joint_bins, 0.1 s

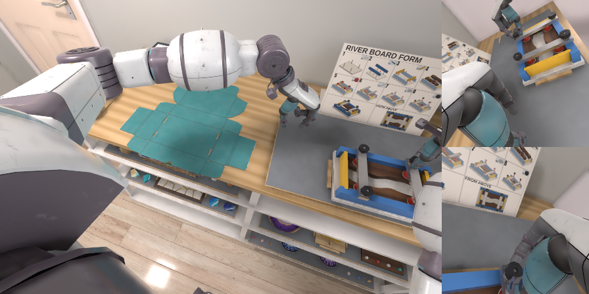R joints 36 15 -7 100 4 -89 23, 751 -278 105, 0 0 -100, 96 -28 0, 11, tips 16 35 152, 25 75 154, 9 56 78. L joints 69 49 -68 107 74 -56 -7, 641 100 146, 0 0 -100, -50 86 0, 18, tips 21 -31 153, 23 -85 155, 9 -54 93. Torso joints 556. Base. Camera 107 40 676, 49 32 -81, 55 -84 0

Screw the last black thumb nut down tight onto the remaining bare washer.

128 127 128 128 124 127 132 0 129 128 128 128 128 128 128 128 128 128 128 128 128 128 128 128 38 128 128 128 128 128 128 128 128 128 128 128 128 128
